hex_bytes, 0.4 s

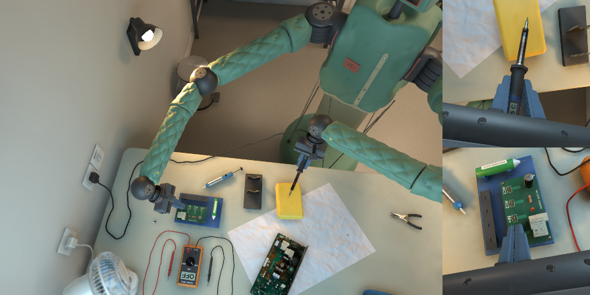R -197 1206 361, 57 82 -8, -14 0 -99, 0. L 300 1118 503, -14 95 -28, -90 0 44, 20. Base. Camera 1257, -2 89 46, 100 3 0

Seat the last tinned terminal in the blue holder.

7E07FB82E800800800FFF7FD7FF7FC800800800FFF800800800
